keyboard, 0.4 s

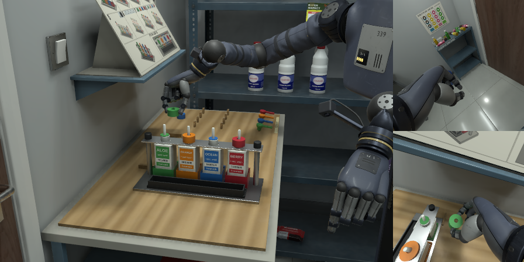R -77 408 1275, -15 93 -34, -92 0 40, 20, tips 15 21 124, 15 68 125, 7 45 63, -10 42 56, -22 42 51. L 234 408 624, -25 97 -3, 43 14 89, 0, tips 15 -37 124, 17 -57 126, 6 -44 74, -10 -40 66, -21 -39 60. Base. Camera 610, 0 35 94, 100 1 0

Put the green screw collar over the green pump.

R> a17 r13 s76 q8 x15 thumb 1 1 0 ring 0 1 -1
